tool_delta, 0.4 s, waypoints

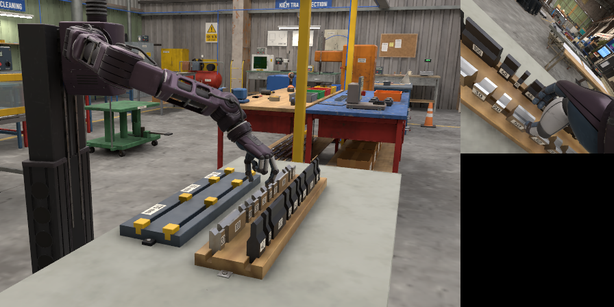R 79 303 1055, -1 100 1, 92 1 -38, 33, tips 13 17 104, 20 63 105, 5 63 104, -8 34 55, -18 33 50. Base. Camera 404, 0 22 98, 100 -2 0

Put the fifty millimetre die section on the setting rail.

R500501508500499500506t500497501i500502500m500502501r500500501l500500500 B500500500
